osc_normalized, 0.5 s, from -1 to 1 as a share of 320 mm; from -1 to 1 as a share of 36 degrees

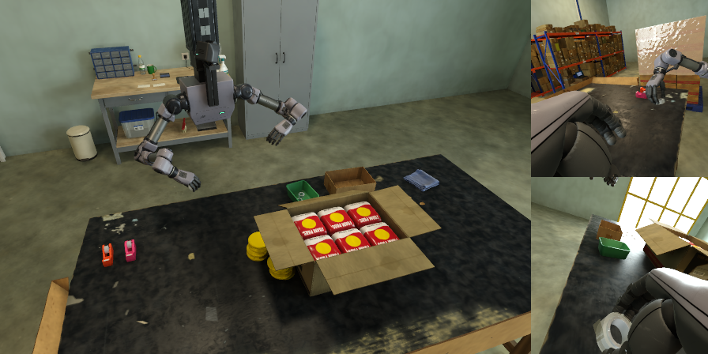R 401 -250 181, -19 25 -95, 53 84 12, 40, tips 14 20 124, 23 74 125, 5 76 125, -13 67 122, -32 68 109. L 400 240 357, -28 -44 -85, -59 78 -21, 48, tips 15 -15 124, 23 -78 125, 5 -78 125, -14 -78 122, -35 -79 110. Base. Camera 1950 -555 1340, -73 36 -59, 44 90 0

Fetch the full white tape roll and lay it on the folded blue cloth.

[-0.001, 0.025, 0.002, 0.000, 0.000, 0.000, 0.47, 0.000, 0.000, 0.000, 0.000, 0.000, 0.000, 0.000, 0.000, 0.000, 0.000, 0.000, 0.000, 0.000, 0.000, 0.000, 0.000, 0.000, 0.000, 0.000, 0.000, 0.000, 0.01, 0.000, 0.000, 0.000, 0.000, 0.000, 0.000, 0.000, 0.000, 0.000, 0.000, 0.000, 0.000, 0.000, 0.000, 0.000, 0.000, 0.000, 0.000]
